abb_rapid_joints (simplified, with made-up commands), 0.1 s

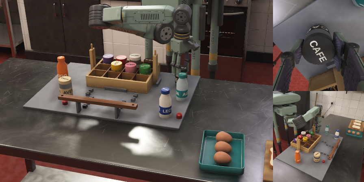R joints 26 111 -67 129 -60 93 33, 453 235 967, 0 0 -100, 97 -25 0, 50. Torso joints 614. Base. Camera 1924 971 1738, -74 -49 -47, -54 84 -3
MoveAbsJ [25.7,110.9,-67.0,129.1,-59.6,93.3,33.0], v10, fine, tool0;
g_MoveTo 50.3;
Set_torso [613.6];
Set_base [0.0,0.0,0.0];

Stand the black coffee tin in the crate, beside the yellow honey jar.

MoveAbsJ [26.2,112.3,-63.9,126.4,-56.8,95.7,31.8], v150, fine, tool0;
g_MoveTo 40.7;
Set_base [-0.1,0.0,0.0];
